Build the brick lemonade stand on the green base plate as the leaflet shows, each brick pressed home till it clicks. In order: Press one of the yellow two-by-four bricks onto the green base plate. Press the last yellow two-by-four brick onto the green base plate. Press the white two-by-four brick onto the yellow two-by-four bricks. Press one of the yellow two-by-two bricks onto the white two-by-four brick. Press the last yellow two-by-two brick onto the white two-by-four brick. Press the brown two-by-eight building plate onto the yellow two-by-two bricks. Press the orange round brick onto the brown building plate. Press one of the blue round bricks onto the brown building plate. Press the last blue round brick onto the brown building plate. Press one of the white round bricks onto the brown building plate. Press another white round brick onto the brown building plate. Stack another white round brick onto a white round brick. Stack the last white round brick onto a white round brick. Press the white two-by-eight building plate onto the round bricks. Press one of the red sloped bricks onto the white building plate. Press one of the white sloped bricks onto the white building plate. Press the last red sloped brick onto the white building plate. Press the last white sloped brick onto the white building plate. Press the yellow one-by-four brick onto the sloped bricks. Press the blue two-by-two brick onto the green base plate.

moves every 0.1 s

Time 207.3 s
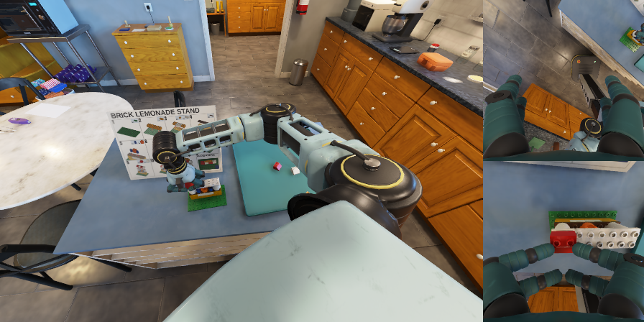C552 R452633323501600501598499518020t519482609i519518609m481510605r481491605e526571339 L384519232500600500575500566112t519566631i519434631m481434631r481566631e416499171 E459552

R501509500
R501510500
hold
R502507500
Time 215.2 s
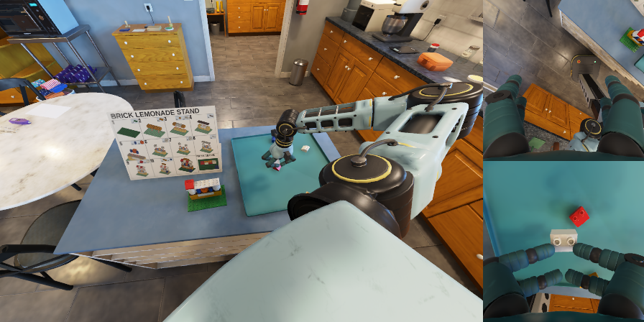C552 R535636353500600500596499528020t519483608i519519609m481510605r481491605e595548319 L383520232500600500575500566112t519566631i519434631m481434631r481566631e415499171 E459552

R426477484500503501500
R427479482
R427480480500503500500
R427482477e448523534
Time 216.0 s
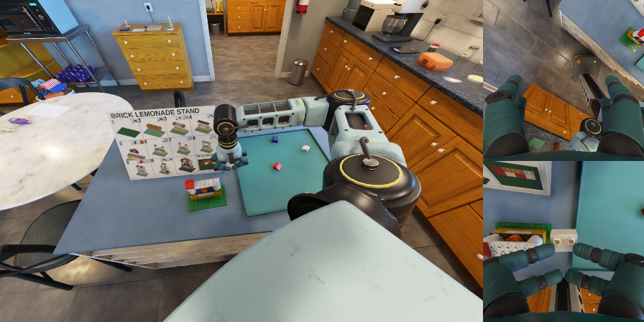C552 R487624339501600500597499523020t519483609i519519609m481510605r481491605e563562339 L384519232500600500575500566112t519566631i519434631m481434631r481566631e415499171 E459552

R433494465500503501500
R438499464
R449505468500502501500
R463512475500502501500
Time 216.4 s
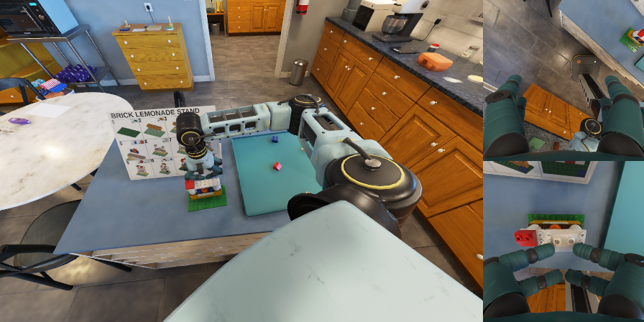C552 R466623328501600500598499520020t519483609i519519609m481510605r481491605e541567342 L384520232500600500575500566112t519566631i519434631m481434631r481566631e416499171 E459552

R478514483
hold
hold
hold
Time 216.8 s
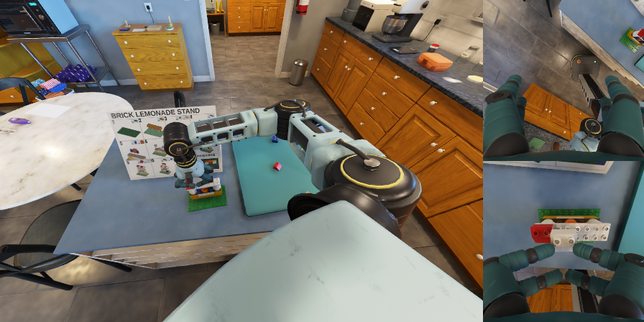C552 R460627324500600500598500518020t519483609i519519609m481510605r481491605e535569341 L384520232500600500575500566112t519566631i519434631m481434631r481566631e416499171 E459552

R501500500
hold
hold
R501503500500500499500
R501506500
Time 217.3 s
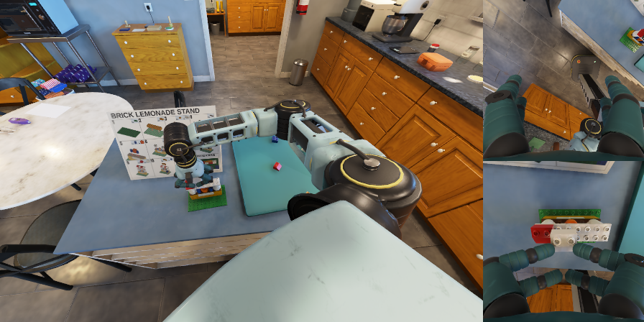C552 R460627324500600500598500518020t519483609i519519609m481510605r481491605e535569341 L384520232500600500575500566112t519566631i519434631m481434631r481566631e416499171 E459552

R501510500500500498500
R501512500
R501512499
R501510499
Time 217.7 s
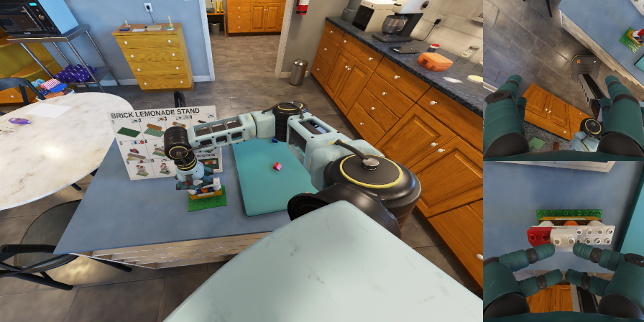C552 R460631324502600500598498519020t519483609i519519609m481510605r481491605e534571340 L384520232500600500575500566112t519566631i519434631m481434631r481566631e416499171 E459552

R502506499
R502503500
hold
R501500500
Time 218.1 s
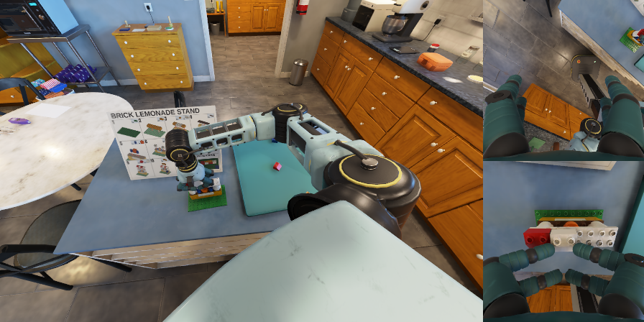C552 R460633324502600500598498519020t519483609i519519609m481510605r481491605e534571340 L384520232500600500575500566112t519566631i519434631m481434631r481566631e415499171 E459552

hold
Rt500505498i500489493
hold
hold
R502499500
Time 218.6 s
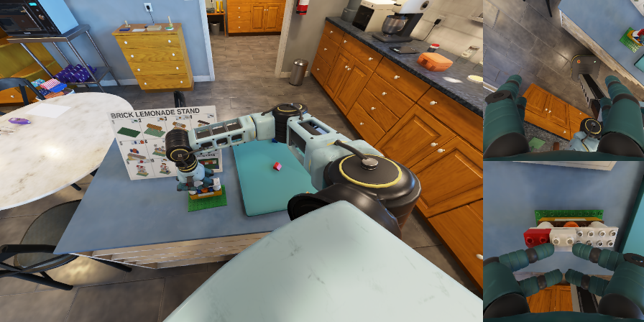C552 R460633324502600500598498518020t519482610i519518609m481510605r481491605e534571340 L384520232500600500575500566112t519566631i519434631m481434631r481566631e416499171 E459552

hold
R502500500
hold
hold
R501500499
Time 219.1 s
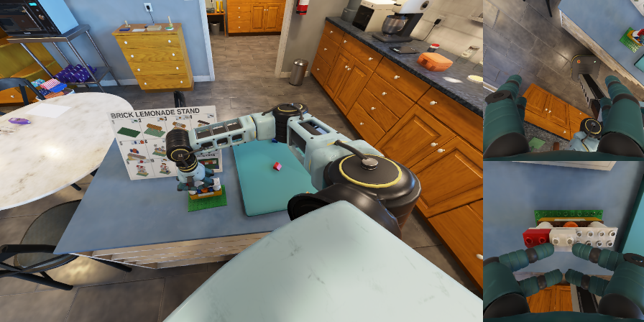C552 R460633325502600500598498519020t519482610i519518609m481510605r481491605e534571340 L384520232500600500575500566112t519566631i519434631m481434631r481566631e416499171 E459552

R501500499500499500500t500507496i500491494
R501502499
R501503499
R501504499
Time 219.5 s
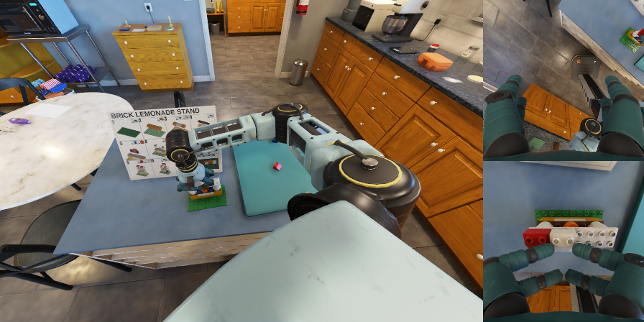C552 R460633324502600500598498519020t519482609i519518609m481510605r481491605e534571340 L384520232500600500575500566112t519566631i519434631m481434631r481566631e415499171 E459552

R501504499
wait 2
R501502499
R501500499
R501498499
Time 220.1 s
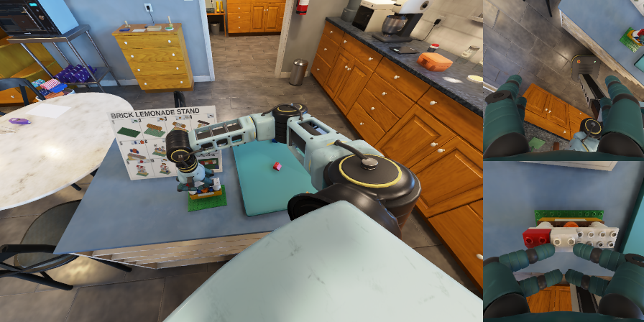C552 R460633325502600500598498519020t519483608i519519609m481510605r481491605e534572340 L384520232500600500575500566112t519566631i519434631m481434631r481566631e415499171 E459552

R501497499
hold
hold
hold
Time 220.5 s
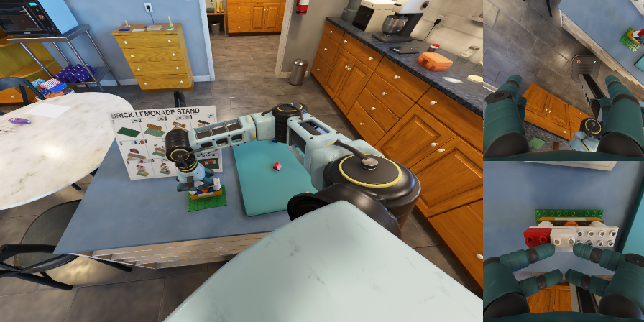C552 R460632324502600500598498519020t519483609i519519609m481510605r481491605e534571340 L384519232500600500575500566112t519566631i519434631m481434631r481566631e416499171 E459552

R501499500
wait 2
R500500500
R500501500500501500500
R500502500
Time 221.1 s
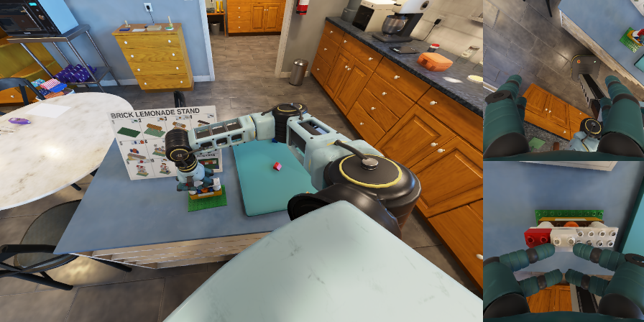C552 R460632324502600500598498519020t519483609i519519609m481510605r481491605e534571340 L384520232500600500575500566112t519566631i519434631m481434631r481566631e416499171 E459552

R501503499
R501503499
R501503499
hold
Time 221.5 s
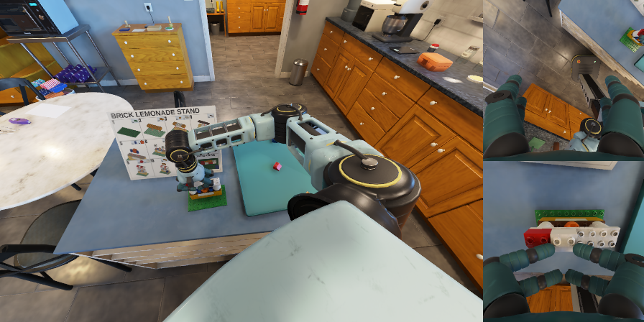C552 R460633324502600500598498518020t519483609i519519609m481510605r481491605e533572340 L384520232500600500575500566112t519566631i519434631m481434631r481566631e415499171 E459552

hold
R501500500t500504498i500492495
R501498500t500501499i500497498
R501497500t500499500i500501500m500501500r500499500
R501495500t500497500i500504500m500503500r500497500
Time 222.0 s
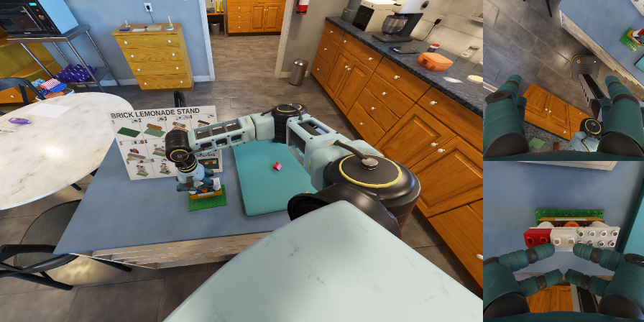C552 R460633324502600500598498518020t519482609i519519609m481510605r481491605e534572340 L384520232500600500575500566112t519566631i519434631m481434631r481566631e416499171 E459552

R504492500500500501500t500494500i500506500m500506500r500494500
R508490501500500502500t500494500m500512502r500488502
R515493504m500511503r500488503
R520497506500500502500m500509503r500491503
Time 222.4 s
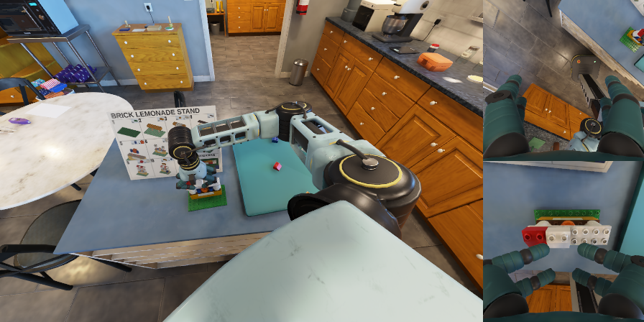C552 R463630325500600500598500518032t519476609i519524609m481520607r481480607e536570341 L384520232500600500575500566112t519566631i519434631m481434631r481566631e416499171 E459552

R517503505m500505503r500494503
R511506503m500503502r500497502
R505509500
R502511500
